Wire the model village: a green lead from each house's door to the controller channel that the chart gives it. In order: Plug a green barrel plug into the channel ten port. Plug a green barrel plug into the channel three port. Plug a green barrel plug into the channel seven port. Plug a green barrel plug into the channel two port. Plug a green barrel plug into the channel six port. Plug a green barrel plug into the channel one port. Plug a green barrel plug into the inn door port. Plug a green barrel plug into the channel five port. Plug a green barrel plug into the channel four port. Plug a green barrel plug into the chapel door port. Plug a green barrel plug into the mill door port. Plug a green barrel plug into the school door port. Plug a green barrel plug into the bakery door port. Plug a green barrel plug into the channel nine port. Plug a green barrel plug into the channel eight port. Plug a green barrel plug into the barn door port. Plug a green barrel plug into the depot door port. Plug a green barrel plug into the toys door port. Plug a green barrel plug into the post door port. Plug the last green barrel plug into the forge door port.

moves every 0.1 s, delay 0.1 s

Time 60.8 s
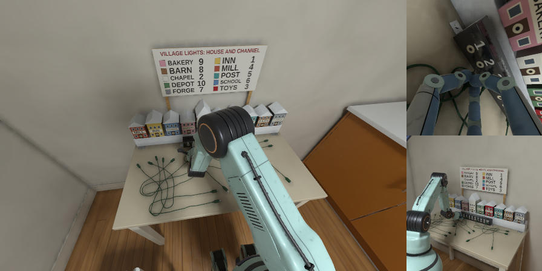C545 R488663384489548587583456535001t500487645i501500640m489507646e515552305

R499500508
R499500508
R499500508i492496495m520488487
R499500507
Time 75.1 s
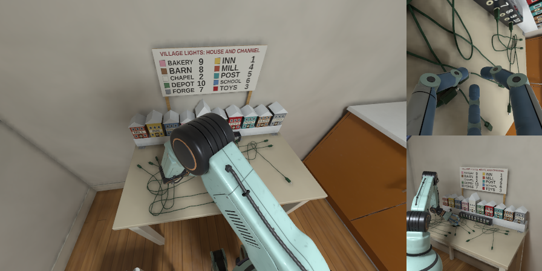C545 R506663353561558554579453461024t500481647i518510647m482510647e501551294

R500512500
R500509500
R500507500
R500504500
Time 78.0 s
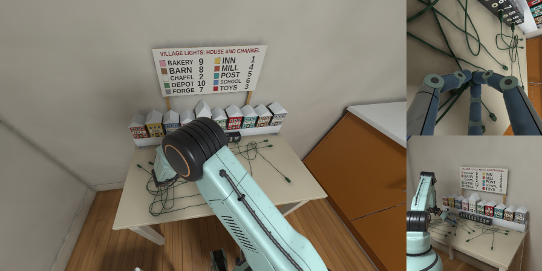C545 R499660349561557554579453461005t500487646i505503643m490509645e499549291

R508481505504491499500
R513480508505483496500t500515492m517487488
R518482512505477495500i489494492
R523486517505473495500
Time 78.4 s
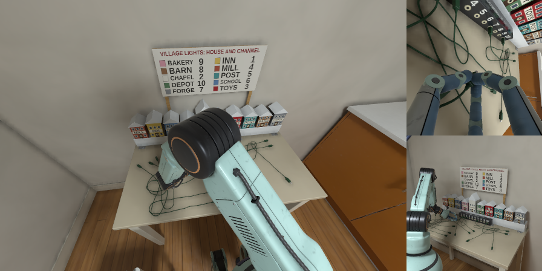C545 R504651353549551571584452477003t500488645i504502642m491509645e505541289

R526493521504473497500
R527498524502474500500t500516490i487492490m518485486
R527503526501476502500t500518489i484491488m521483484
R527508529500478503500t500521488i482490486m523482481
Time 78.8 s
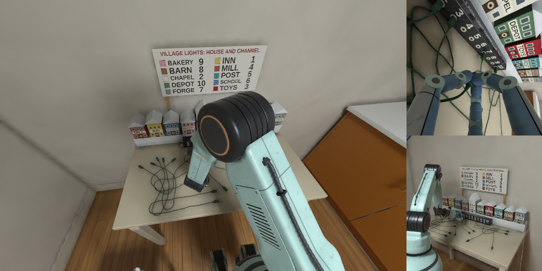C545 R514650364518548586587451509002t500489645i503502642m491509645e520536294

R526514533499480504500t500520488
R523520534499482504500
R517524532499487503500
R511523528500492502500
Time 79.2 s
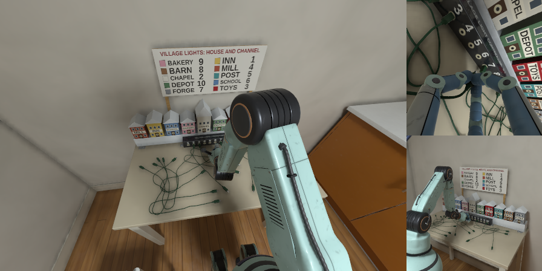C545 R523658378494549587584456531002t500489645i503501642m491509645e534542306

R505518521500496501500
R501513514
R500507507t500518489i486492489m520483484
Rt500514492i490495493m515485488
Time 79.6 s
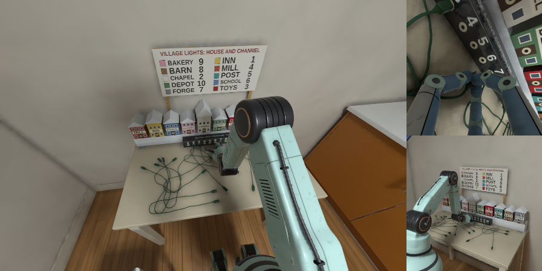C545 R524664384490549586583456534002t500489645i503501642m491509645e536548311

hold
hold
R499500507507498501500
R499501514512496502500
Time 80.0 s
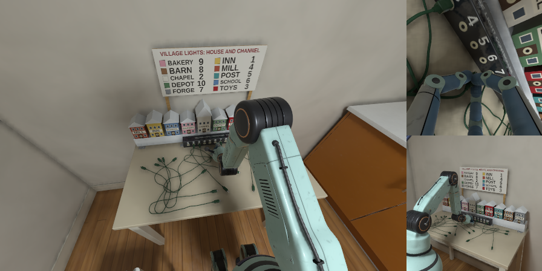C545 R524664386489546588583456534002t500489645i503501642m491509645e536550312

R499502514511496501500t500516491i489494493m517484487
R499500511507497501500t500515492i490495494m515485488
R499500508
R499500507501500500500
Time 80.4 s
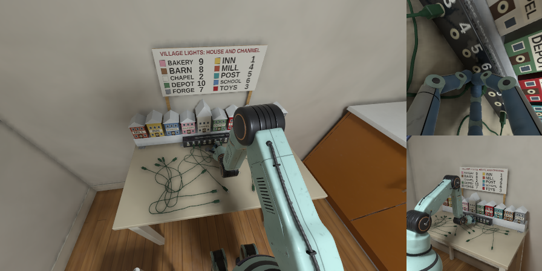C545 R523664391484536592582453532002t500488645i503501642m491509645e537556316

R499500508i489494492m517487488
R499500508
R499500509t500517491i487493490m520485486
R499501510t500519489i484491488m522484483
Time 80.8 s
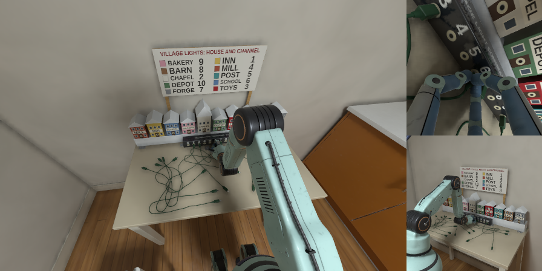C545 R522664393485536592582453532001t500488646i502501641m491508645e537557316

R499501510t500521487i482490485m524483480
R499501511
Ri483491486m525483481
hold
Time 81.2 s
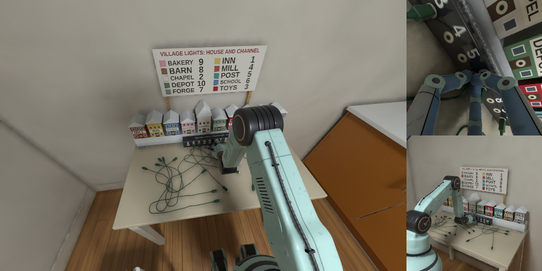C545 R522664395485536592582453532001t500488645i502501641m491508645e537557317

R499501507
hold
Rm524483481
R500501504t500514492i490495493m518487488
R500501501t500502498i504503501m504495497
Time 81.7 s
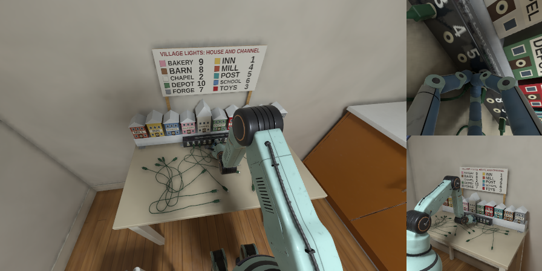C545 R522664395485536592582453532001t500488645i502501641m491508645e537557316

R500500500t500493501i514509505m493501501
R500500499t500492501i516510505m491502501
Rt500492502i513508505m491502502
R500500499t500496501i506503502m492502502
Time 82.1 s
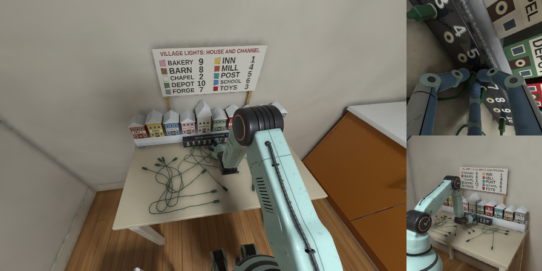C545 R522664394485535592582453532020t500480646i516510646m486509645e537557316

R501495494t500499500m493502502
R500488488499499499500
R493479480499499496500t500501500m496502501
R484473475498500491500m501500500
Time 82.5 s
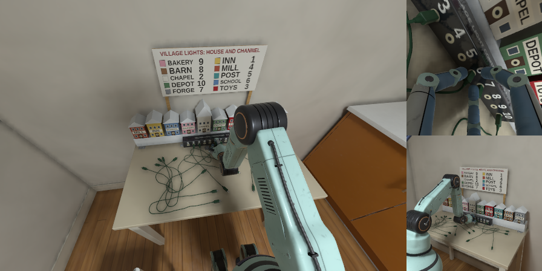C545 R521659389485537592581451533027t500480647i518510647m479511647e536551312

R470470472497502482500m503500500
R458471472496504476500
R449474475493504476500
R445479479491503480500m501499499
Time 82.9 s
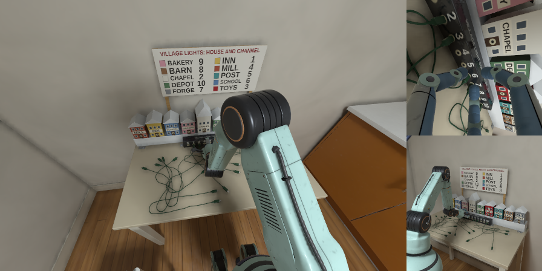C545 R506647377502545589564431533025t500480647i518510647m482511647e523537297

R442483483488503486500
R441486485484502491500
R442490488482501496500
R443494491480499501500
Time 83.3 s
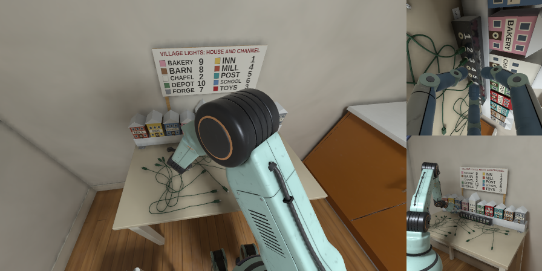C545 R481641370513562578554430547024t500480647i518510647m482510646e513533287

R444498493479496506500
R445501494479494510500
R449507497481493512500
R454513499483492512500
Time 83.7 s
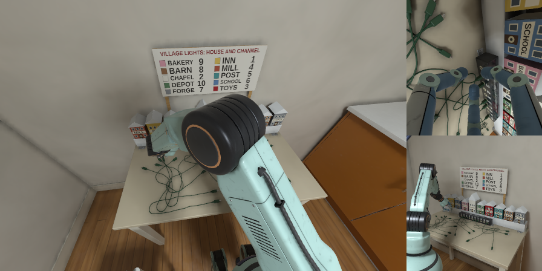C545 R457643367499583556557455569024t500480647i518510647m482510646e509536287

R465520502487493510500
R476523503492495507500
R487522503496497504500
R495517502498499501500
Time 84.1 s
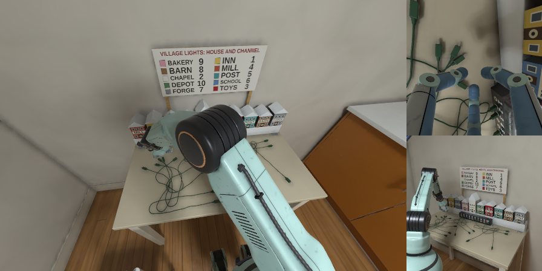C545 R444652367486589543555471578024t500480647i518510647m482510646e505545292

R500509501
hold
hold
hold
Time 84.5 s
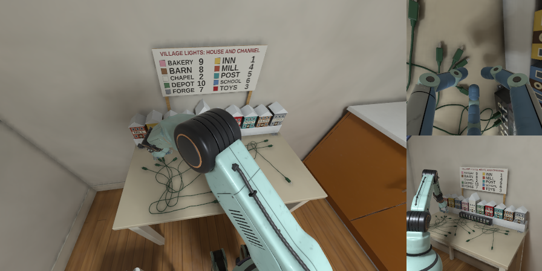C545 R444654367486589542555471579024t500480647i518510647m482510646e504546293

R495509509
R489518517
R489522518
R491522515
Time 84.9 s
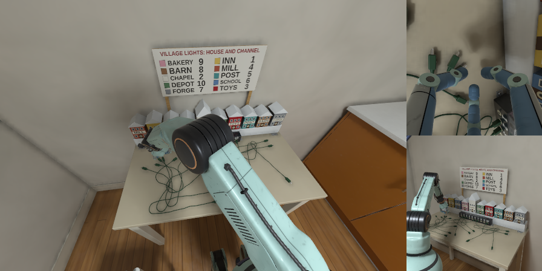C545 R440660372487590542555471579024t500480647i518510647m482510646e501554297

R495520510
R497517506
R498512503
R500507501
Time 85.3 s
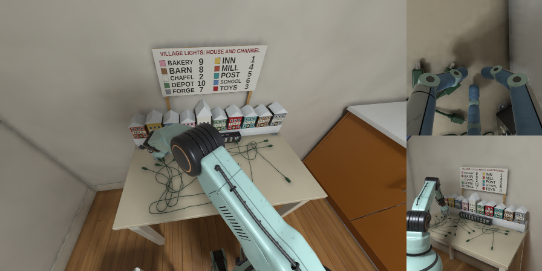C545 R439668375487590542555471579024t500480647i518510647m482510646e499562299

R504503496
R508501491499500500500
R511501491
R513501494500500500500t500498500
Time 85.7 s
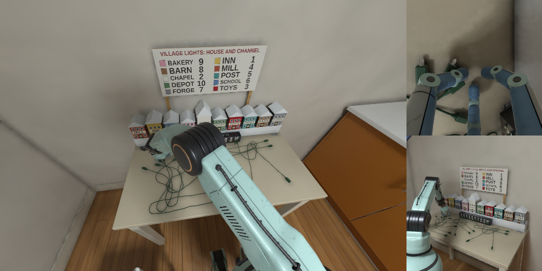C545 R442668373486590542555472579023t500481646i518510647m482510646e500559299

R514501498
R515501500
R515500502t500498501
R514500503t500498501
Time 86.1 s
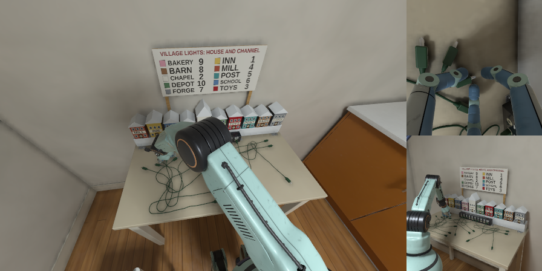C545 R448668373486590542555472579024t500480646i518510647m482510646e503555299

R509496502
R503492500500501500500
R499487497503508500500
R498484493507516501500t500501500
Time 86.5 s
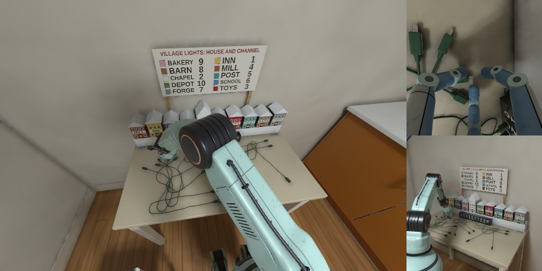C545 R450665372488589544559470575025t500479647i518510647m482510646e504552298

R498485489509519501500
R498488485508519501500
R498492482509519501500
R497494481509520501500
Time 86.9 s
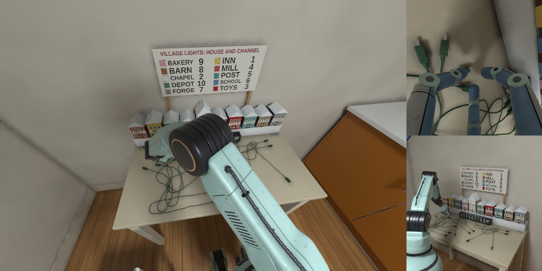C545 R450659367501582558577463551024t500480647i518510647m482510646e500549291

R497496481509520501500
R497498482508518501500
R498499483506512501500
R499500486503506500500
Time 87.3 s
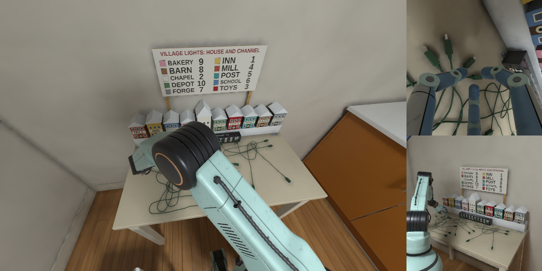C545 R449658359515575565588460526024t500480647i518510647m482510646e494550286

R500500489
R500501493
R500500497
hold
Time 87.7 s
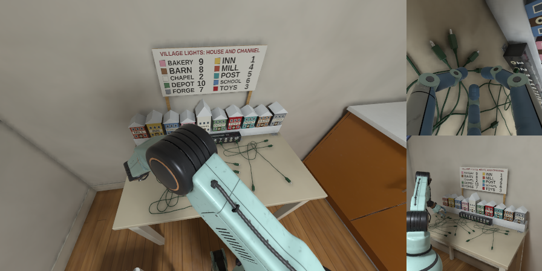C545 R449657356516574565588460524024t500480647i518510647m482510646e493550285

hold
R499498511499501500500
R499496521499502501500
R500499525499503501500
R500504522499503500500
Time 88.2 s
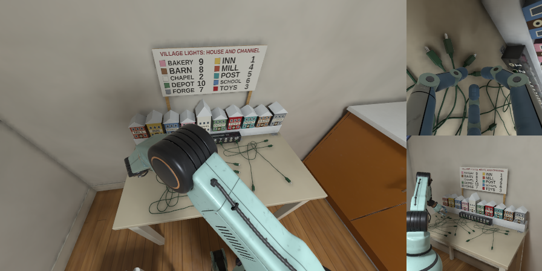C545 R449657362517575564589460522024t500480647i518510647m482510646e493552288

R500510516499502500500
R499514511499502501500
R499516506499502501500
R500515503499502500500
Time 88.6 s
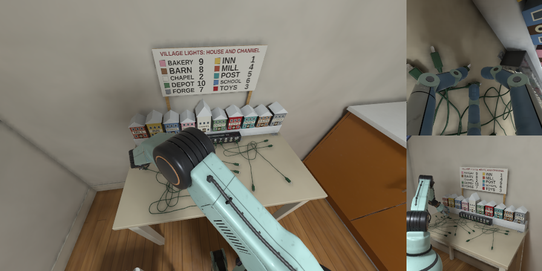C545 R449661368519576562590461520024t500480647i518510647m482510646e492559291

R500514502
R500513500
R500509500
R500506500
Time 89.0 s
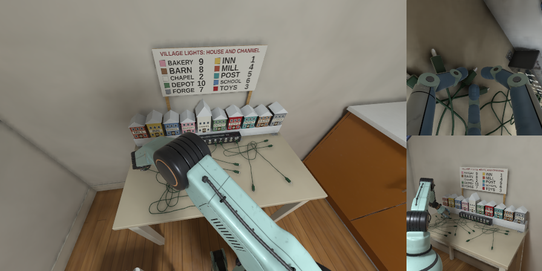C545 R449667369520577561590461519024t500480647i518510647m482510646e490563292

hold
R501503500
Rt500498501
Rt500497501
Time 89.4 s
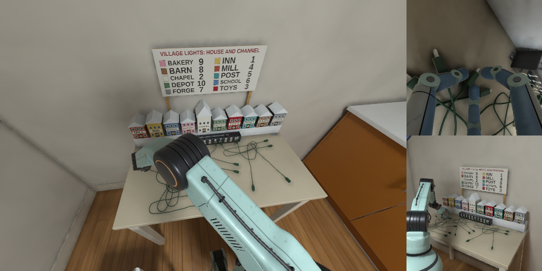C545 R448668369520577561590462519023t500482646i518510647m482510646e490563293

Rt500503501i495497500m504498500
R502503500
R503503500t500503501
Ri498499499m501500500
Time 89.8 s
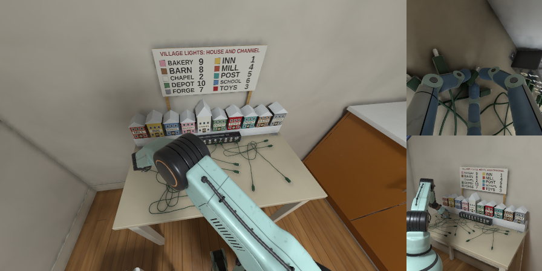C545 R449668369520577561590462519015t500486646i514508647m485508647e490563293

Rt500506497i491495495m509495495
R501502500t500511494i484491490m517490490
Rt500513493i483490489m518489489
Rt500507496i495497497m509492494
